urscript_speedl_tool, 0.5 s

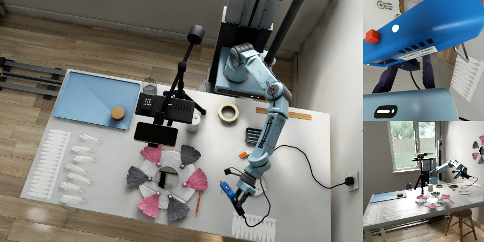R 279 1371 233, -53 36 -77, -14 86 50, 50. Base. Camera 1617, 4 92 40, 100 -4 0

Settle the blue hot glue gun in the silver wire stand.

speedl(in_tool([0.122, 0.117, 0.160, 0.07, 0.03, 0.22]), a=5)
rq_move(94)
set_base([0.000, 0.000, 0.000])
